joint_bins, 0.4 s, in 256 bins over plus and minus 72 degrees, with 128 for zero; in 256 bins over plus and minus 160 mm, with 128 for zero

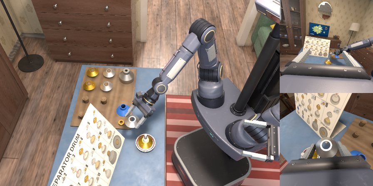R joints -42 30 -36 112 34 0 142, 569 -114 124, 72 15 -68, 21 -98 0, 75. L joints 19 -34 -20 116 60 77 89, 300 288 412, 77 -64 -7, -63 -77 8, 110. Torso joints 438. Base. Camera 816 534 1213, -25 -57 -78, -91 41 0

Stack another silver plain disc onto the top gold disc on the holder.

112 129 127 134 132 126 128 147 128 128 128 128 128 128 128 255 128 128 128 128
